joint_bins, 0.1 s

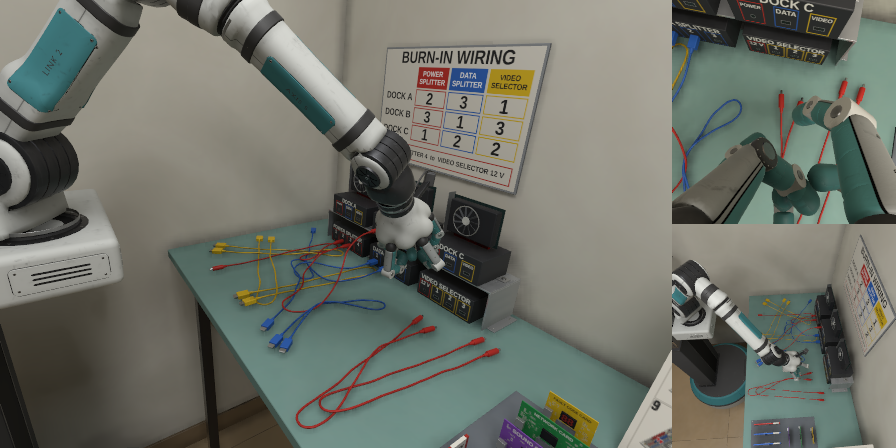R joints 38 32 99 50 35 56, 638 -305 986, 56 12 -82, -53 -71 -47, 39, tips 0 28 100, 24 -7 147, 16 22 108, -16 22 108, -23 -8 147. Torso joints 684. Base. Camera 111 -751 1305, 56 75 -36, 81 -58 6

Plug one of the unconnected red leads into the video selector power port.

128 128 128 128 128 128 63 128 128 128 128 128 128 128 128 128 128 128 128 128 128 128 121 128 128 128
